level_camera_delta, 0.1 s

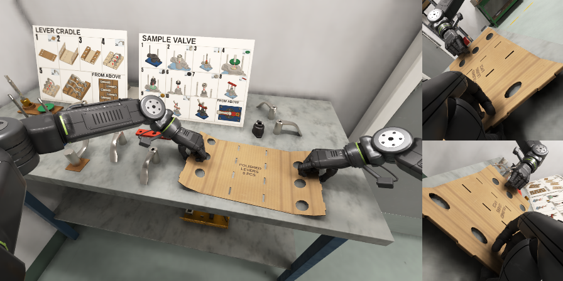R 277 460 328, -21 98 5, -95 -21 24, 10, tips 14 23 91, 14 55 92, 5 36 62, -8 34 56, -18 33 50. L -47 457 387, 16 99 -5, -95 16 25, 2, tips 14 -28 92, 16 -47 89, 6 -37 61, -8 -34 55, -18 -33 49. Base. Camera 1349, 0 69 72, 100 0 0

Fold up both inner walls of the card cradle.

R500500501500500500499t501501499i500500499m500500500r500500500l500500499 L500501500500500500499t501498499i499499502m500500499r500500499l500500500 B500500500
